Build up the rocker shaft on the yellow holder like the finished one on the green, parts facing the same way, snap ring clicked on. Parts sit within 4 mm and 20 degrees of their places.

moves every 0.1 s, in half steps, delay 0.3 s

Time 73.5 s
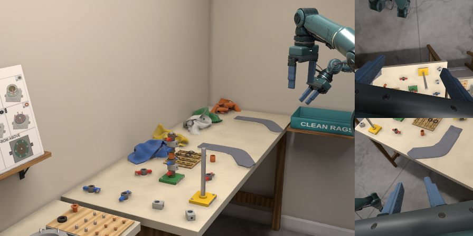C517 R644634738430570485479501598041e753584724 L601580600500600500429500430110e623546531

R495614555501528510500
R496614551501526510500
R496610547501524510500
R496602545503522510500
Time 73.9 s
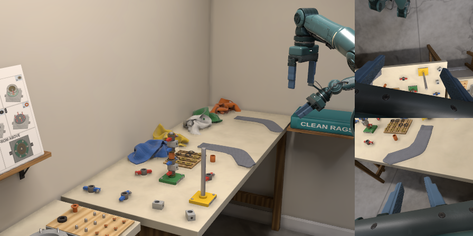C517 R643657751423563503504500600041e751594726 L601580600500600500429500430110e623546531

R496584537502516506500
R497558526501512504500
R497532513
hold
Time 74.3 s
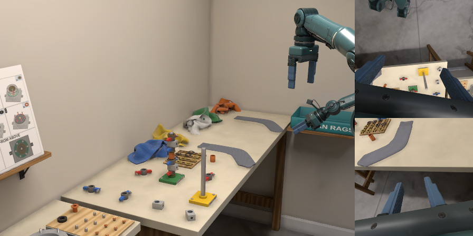C517 R643678760420559516519500598041e747609727 L601580600500600500429500430110e624546531

hold
hold
hold
R500500500 B502501501
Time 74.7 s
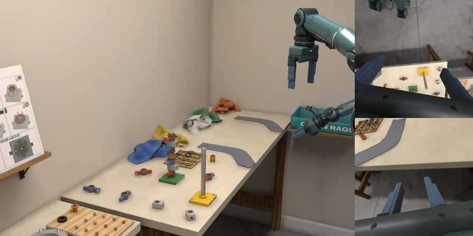C517 R642682762420558518522500598041e746612727 L601580600500600500429500430110e623546531

B506505504
B511510509
B517516513
B523521518
B528525521
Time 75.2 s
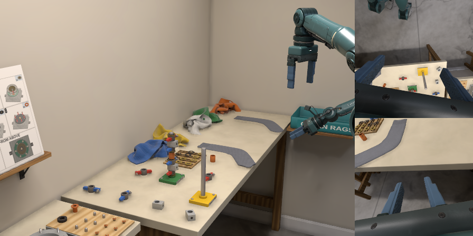C517 R638682761420558517521500598041e741612728 L598580599500600499429500429110e621546531

B532528524
B536532527
B539535530
B540537531
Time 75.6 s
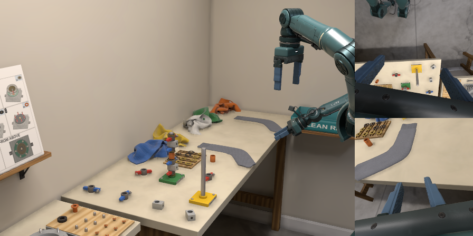C517 R613682758419558512515500599041e718612731 L583580594500600499434500425110e611546527

B541538532
B542539533
B543539533
B542539532
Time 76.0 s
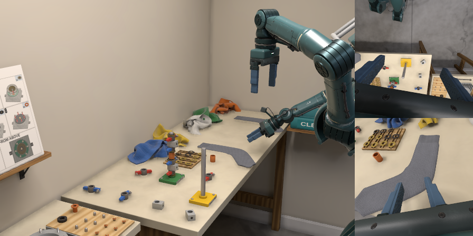C517 R576682750419558505506500600041e684612732 L562580584500600500441500419110e595546519

B541537531
B537534529
R502498501501502502500 B534531527
B531528524
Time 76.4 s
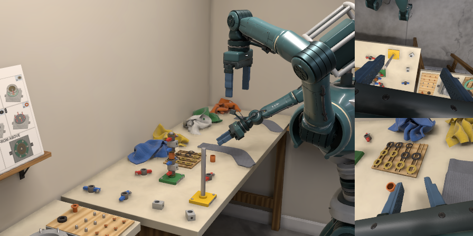C517 R538682737419558497496500600041e647612731 L539580571500600500449500414110e579546510

R500500500500500500500 B526523520
B521519516
B516514512
B511509508
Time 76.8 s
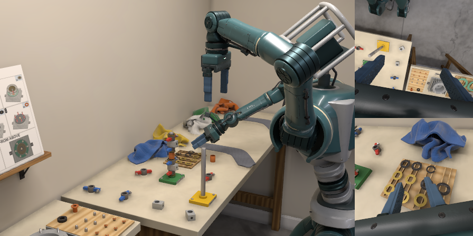C517 R511682726419558492490500599041e620612727 L524580560501600500455500411110e568546502

B505504503
hold
hold
hold
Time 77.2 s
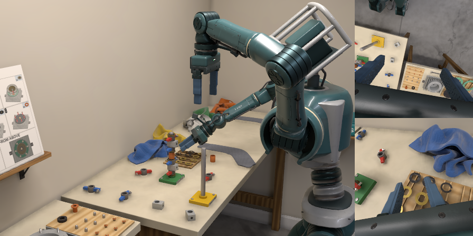C517 R501683722419558490487500599041e610612725 L519580556501600500458500409110e564546499

hold
R501516504
R504532507
R507550509
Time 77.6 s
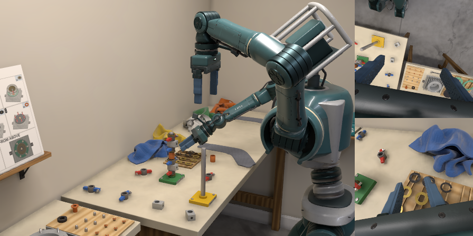C517 R502682722419558490487500599041e611612725 L519580556500600500457500410110e564546499

R506554507
R504548505
R501534502
R500518500
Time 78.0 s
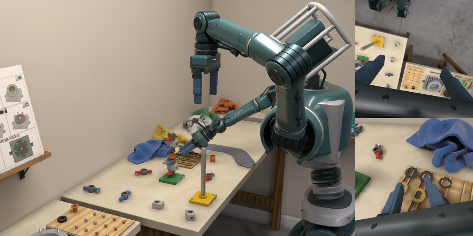C517 R503691723419558490487500599041e612621724 L519580556500600500457500410110e564546499

hold
hold
R500500500500500500487
hold
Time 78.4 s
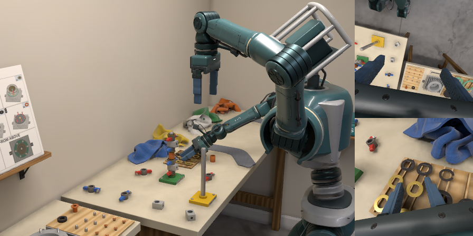C517 R503696724419558490487500599041e612626723 L519580556500600500457500410110e564546499

hold
hold
R500496500
R500484500
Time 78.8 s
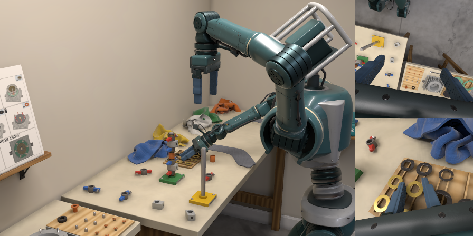C517 R503696724419558490487500599031e612626723 L519580556500600500457500410110e564546499

R500470500
R500466500
R499472498
R500482500
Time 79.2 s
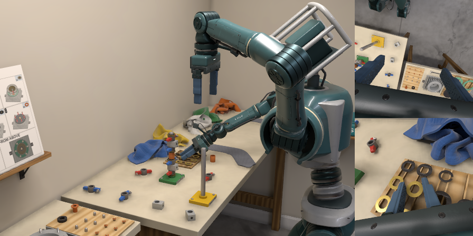C517 R503693724419558490487500599031e612623724 L519580556500600500457500410110e564546499

hold
hold
hold
R504488484500494500500
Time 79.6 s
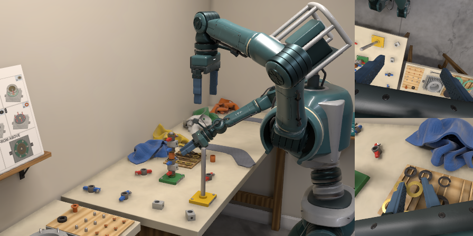C517 R503689724419558490487500599031e612619725 L519580556500600500457500410110e564546499

R507474467500488500500
R512454445500478500500
R517442427500470500500
R520432415500466500500
R520428409500464500500
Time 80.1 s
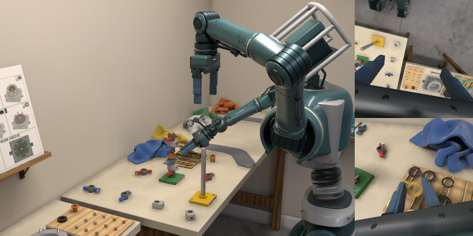C517 R504685719420558485481500598031e614616726 L519580556500600500457500410110e564546499

R520426407500464500500
R522428407500464500500
R523430404500464500500
R522434402500464500500e490472501
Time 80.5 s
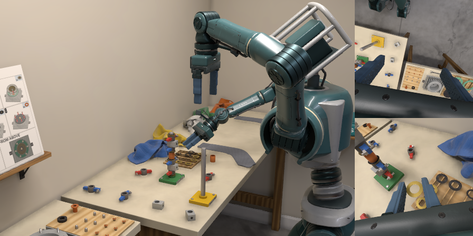C517 R508671701426558466458500591031e618610727 L519580556500600500457500410110e564546499

R523440398499464498500
R523446396499466498500
R526454393500468500500
R525460391500470500500
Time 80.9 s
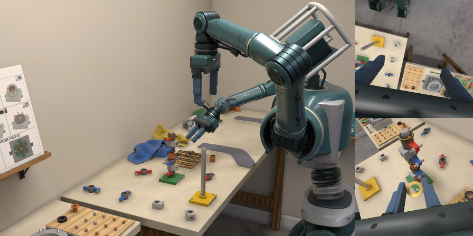C517 R513656681437558448436500577031e617604727 L519580556500600500457500410110e564546499

R525468389500474500500
R525474389500474500500
R525480395498476501500e454478484
R522484407498480501500e456478483
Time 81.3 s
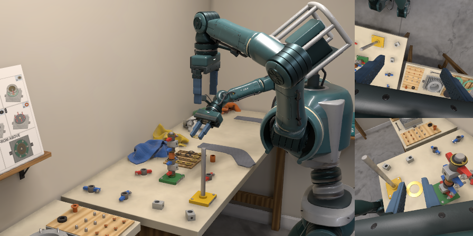C517 R518646658451558435420500560031e610600725 L519580556500600500457500410110e564546499

R516488431500486500500
R510490456500490500500
R505496480
hold
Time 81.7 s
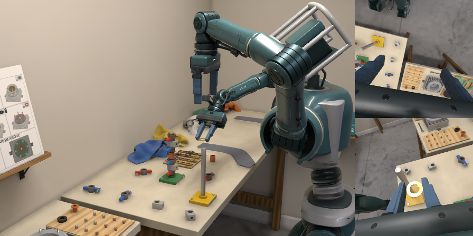C517 R523642637461557428412500547031e601596722 L519580556500600500457500410110e564546499

hold
hold
R499502488
R495504476
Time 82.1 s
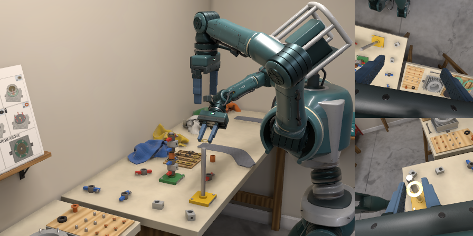C517 R524642633464558427410500544031e599595721 L519580556500600500457500410110e564546499

R492504465
R492506463
R495504468
R496504478
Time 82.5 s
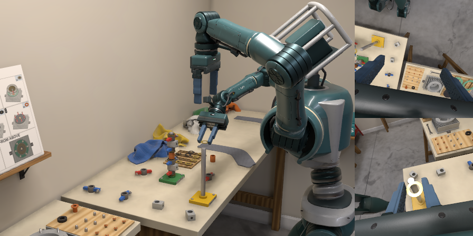C517 R523642629464557427410500544031e596594719 L519580556500600500457500410110e564546499

R499510488
R499516496
R500516500
R500514500
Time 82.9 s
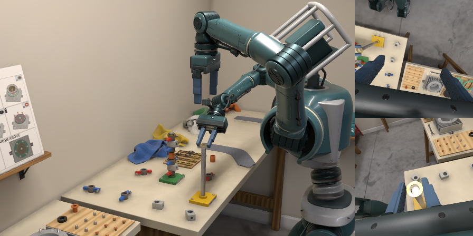C517 R522643624464557427410500544031e591592717 L519580556500600500457500410110e564546499

R500510500
hold
hold
hold
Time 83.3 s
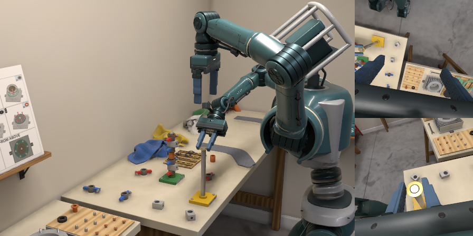C517 R522646624464557427410500545031e591594717 L519580556500600500457500410110e564546499

R500518500
R500538500
R498558501
R498568501
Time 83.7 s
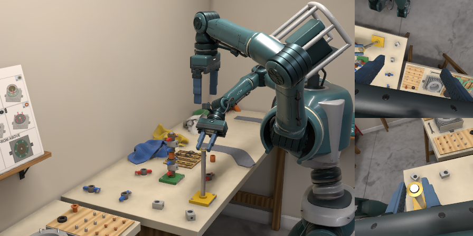C517 R522648624464557427410500545031e590595717 L519580556500600500457500410110e564546499

R500574500
R500576500
R498576501
R498576501
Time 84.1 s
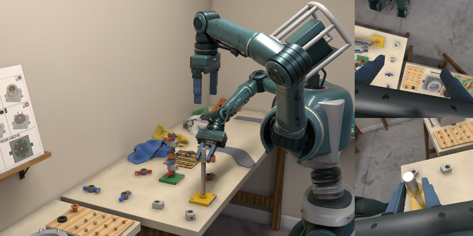C517 R522661624464557427410500544031e588603716 L519580556500600500457500410110e564546499

R499576502
R499574502
R499568502
R499560502
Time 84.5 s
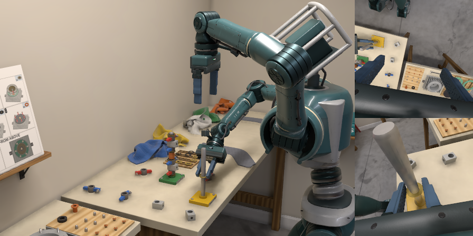C517 R522678623464557427410500544031e587615714 L519580556500600500457500410110e564546499

R499544502
R499530502500502500512
R498516501
R500504500
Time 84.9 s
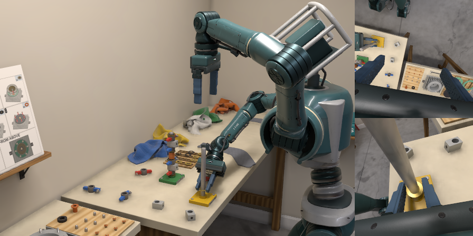C517 R522690624464557427410500544032e588625713 L519580556500600500457500410110e564546499

hold
hold
hold
R506488513
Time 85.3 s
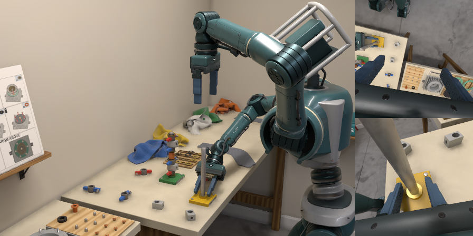C517 R522692624463557427411500545044e588626712 L519580556500600500457500410110e564546499

R513476530
R517466553500502500500e543474534
R516462572500506500500e558478538
R498470590500512500500e564488534
R477482602500520500500e557496526
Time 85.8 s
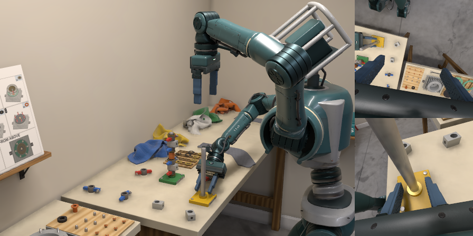C517 R524689628463558427411500545044e593623716 L519580556500600500457500410110e564546499

R464490610500524500500e547498518
R462490608498524501500
R462492610498526501500
R462494610500526500500
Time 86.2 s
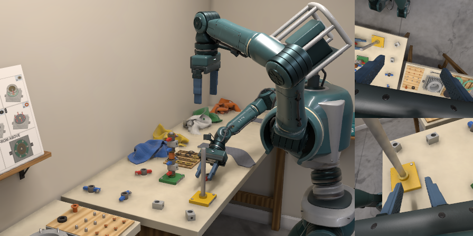C517 R522683648455558432416500555044e605622722 L519580556500600500457500410110e564546499

R462496610500526500500
R462500608500526500500
R462504610500526500500
R464506608500526500500
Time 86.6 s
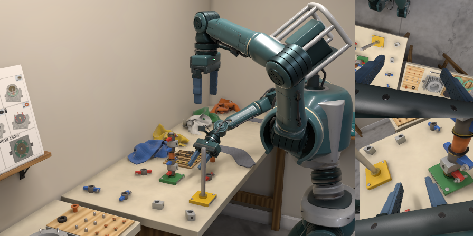C517 R514682671443557441428500569044e611622724 L519580556500600500457500410110e564546499

R464510608500526500500
R464514608500526500500
R462516610500526500500
R463516606500524500500
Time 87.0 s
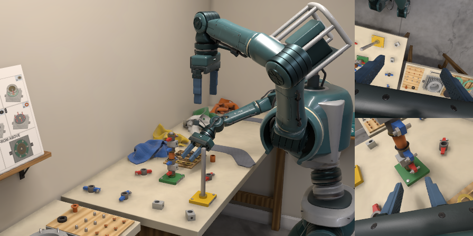C517 R506683694433557452442500581044e612624724 L519580556500600500457500410110e564546499

R467516597500522500500
R472514585502520499500
R480510564502516499500
R487506541501512502500
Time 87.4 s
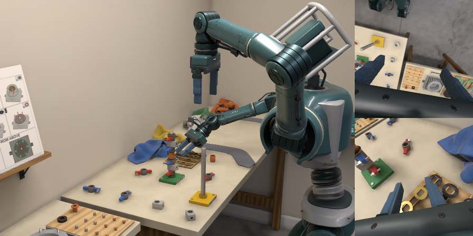C517 R498686717426558465457501590044e606628721 L519580556500600500457500410110e564546499

R493504521
hold
hold
hold
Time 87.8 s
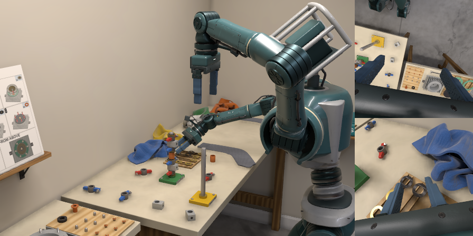C517 R494688729423557473467500594044e602630718 L519580556500600500457500410110e564546499

R495508497
R491518496
R490528494
R491530496
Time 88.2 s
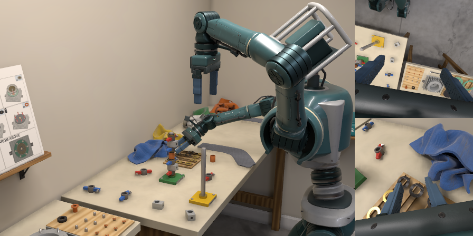C517 R494689729423557473467500594044e601631718 L519580556500600500457500410110e564546499

R495528497
R498520499
hold
hold
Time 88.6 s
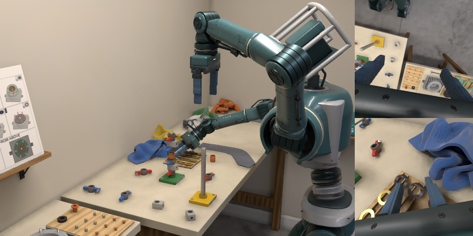C517 R492694728423557473467500594044e598634715 L519580556500600500457500410110e564546499

hold
R500500500499500498487
hold
R500500500500500500500
hold
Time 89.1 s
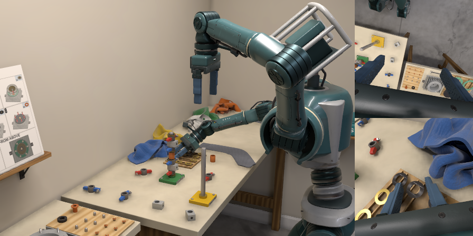C517 R492696728423557473467500594044e597635714 L519580556500600500457500410110e564546499

hold
hold
R500496500500500500497
R500480500
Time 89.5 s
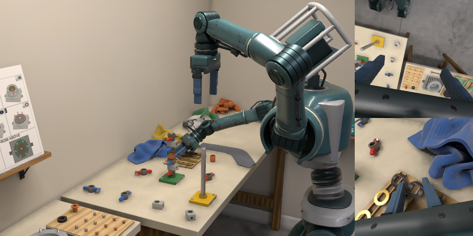C517 R492695729423557473467500594033e597635714 L519580556500600500457500410110e564546499

R500468500e509472516
R500466500e509470516
R500476500e507482510
R500488500
hold
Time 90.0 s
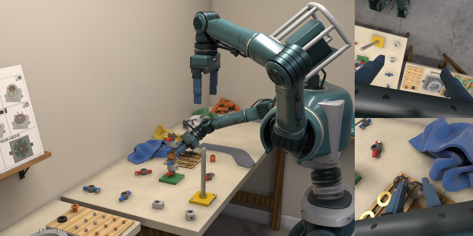C517 R492691728423557473467500594033e599631717 L519580556500600500457500410110e564546499

hold
hold
R506488484500494500500
R513474463500488500500
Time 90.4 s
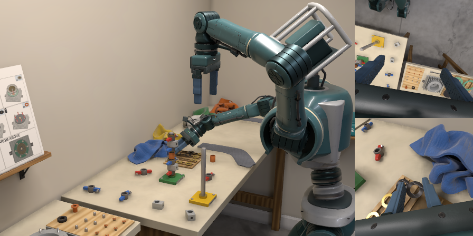C517 R492689728423557473467500594033e599630718 L519580556500600500457500410110e564546499

R521454440500482500500
R526440422500478500500
R529430411502474499500
R533428403502470499500
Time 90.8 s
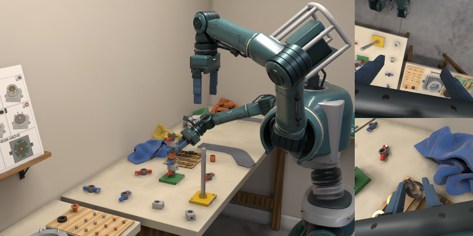C517 R494685723424557469462500592033e603626720 L519580556500600500457500410110e564546499

R533428403499470498500
R533428402498470499500
R534430399500472500500
R535434397500472500500
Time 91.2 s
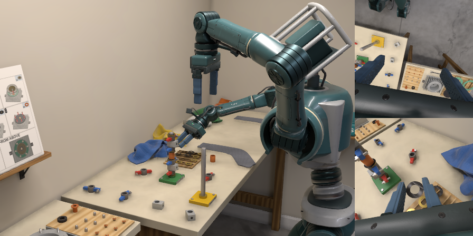C517 R500671704432558455445499584033e610617725 L519580556500600500457500410110e564546499

R535440395500472500500
R536448392500474500500
R538456390500476500500e489472499
R538462385500476500500e482474497
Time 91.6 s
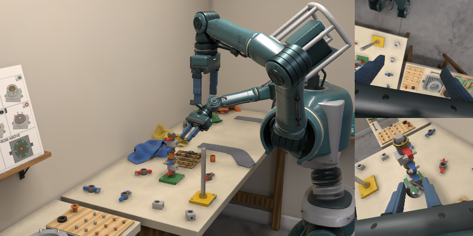C517 R507656683442558442429500571033e612611726 L519580556500600500457500410110e564546499

R538468385499478498500e476476496
R538476385499480498500e471478492
R536480392500482500500e466480489
R535484401498484501500e463478486
